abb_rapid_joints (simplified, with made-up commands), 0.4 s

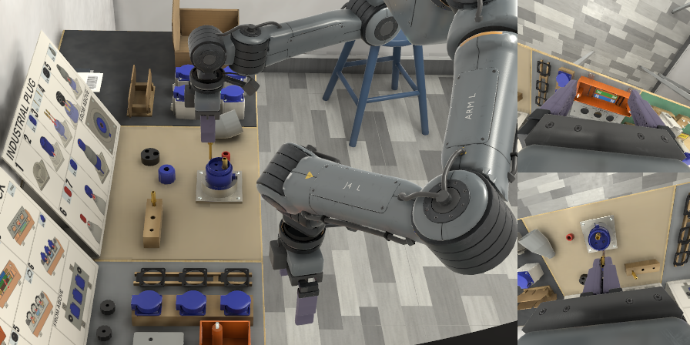R joints -12 4 -14 108 18 -95 7, 352 -199 159, 0 1 -100, 18 98 1, 8. L joints 54 64 -91 122 -68 -31 142, 289 290 212, 0 0 -100, 0 100 0, 94. Torso joints 679. Base. Camera 573 1152 1271, -18 -73 -66, -98 21 3
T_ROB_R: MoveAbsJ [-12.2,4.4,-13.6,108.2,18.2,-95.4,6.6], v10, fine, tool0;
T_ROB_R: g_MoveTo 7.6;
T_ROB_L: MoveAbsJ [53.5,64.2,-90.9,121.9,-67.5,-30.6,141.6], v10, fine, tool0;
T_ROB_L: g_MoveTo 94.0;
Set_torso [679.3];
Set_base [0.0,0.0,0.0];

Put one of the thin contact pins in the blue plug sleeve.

T_ROB_R: MoveAbsJ [-15.4,3.6,-10.7,108.1,17.8,-92.4,4.0], v80, fine, tool0;
T_ROB_R: g_MoveTo 0.0;
T_ROB_L: MoveAbsJ [53.5,64.2,-90.9,122.0,-67.5,-30.7,141.6], v10, fine, tool0;
Set_base [-0.1,-0.2,0.0];
